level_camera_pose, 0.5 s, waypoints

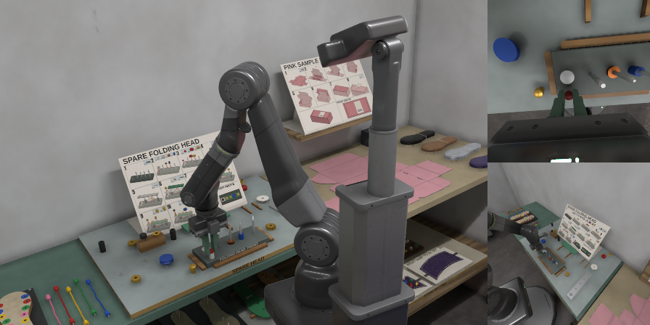R -159 827 1273, -1 100 1, 84 0 55, 15. Base. Camera 1699, -3 39 92, 100 7 0
R460707568499600501584500555015 B500500500

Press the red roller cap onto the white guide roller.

R460706568500600500584500555000
